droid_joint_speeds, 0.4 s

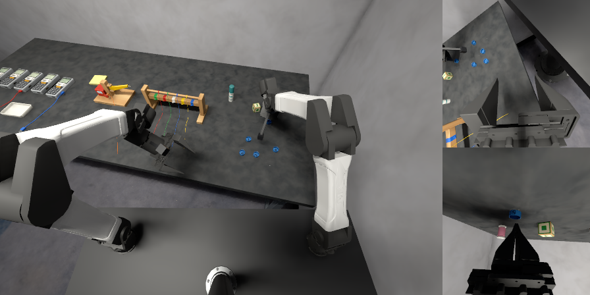R joints 14 43 83 21 117 33, 590 -223 37, 58 -32 -75, 46 89 -1, 0. L joints 9 3 121 55 49 67, 291 119 160, -9 -65 -76, -85 44 -28, 75. Camera 22 1 691, 52 1 -85, 1 -100 0

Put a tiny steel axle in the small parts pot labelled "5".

[0.00, 0.01, 0.04, -0.07, 0.01, -0.01, 1.00, 0.00, 0.00, 0.00, 0.00, 0.00, 0.00, 0.00]
